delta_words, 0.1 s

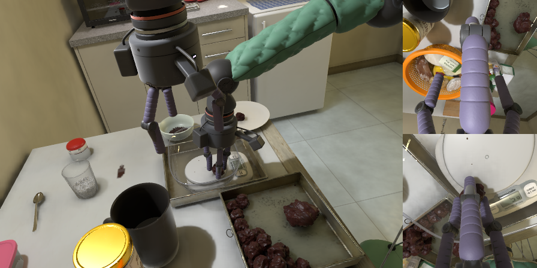R -26 484 532, -13 99 -2, -8 1 100, 29. L -58 231 348, 0 100 3, 60 -3 80, 90. Camera 1312, -8 57 82, 99 14 0

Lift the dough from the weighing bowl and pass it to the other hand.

R right 2 up 22 tipnear 4 ccw 1 tipleft 3 close 1 L left 4 down 11 away 20 tipaway 7 cw 5 close 40
